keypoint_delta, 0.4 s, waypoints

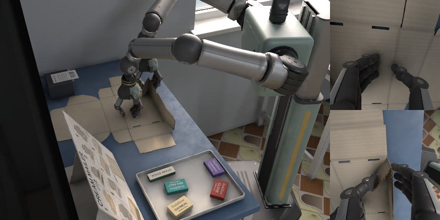R -65 965 1394, 1 100 1, 94 -1 34, 35, tips 0 -25 145, 23 21 147, 0 27 147, -23 28 146. L -143 999 1234, -6 100 -2, -94 -6 -34, 26, tips 0 23 145, 23 -20 146, 0 -21 146, -23 -20 147. Base. Camera 1820, 1 62 78, 100 -1 0

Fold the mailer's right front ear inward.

R507501499525500508475500490t500517494i500495498m500489497r500489498 L502511500496500498504501501t500500501i500491502m500497502r500492502 B500500500
